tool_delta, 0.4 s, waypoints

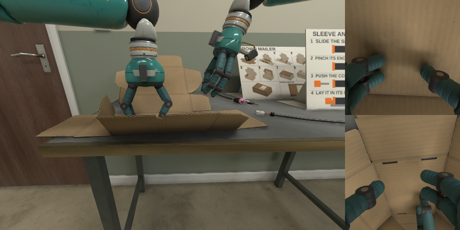R 101 48 358, -35 94 -2, 4 0 -100, 44, tips 0 -31 145, 12 30 147, -12 30 146. L -64 122 302, -1 100 0, 100 1 10, 43, tips 0 30 146, 12 -29 147, -12 -30 147. Base. Head -4 20. Camera 942, 0 34 94, 100 0 0

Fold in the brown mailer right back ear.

R564451482498455510501t500499501i500501501m500500500 L501499515500499500502t500503500i500498501m500503500 B500500500
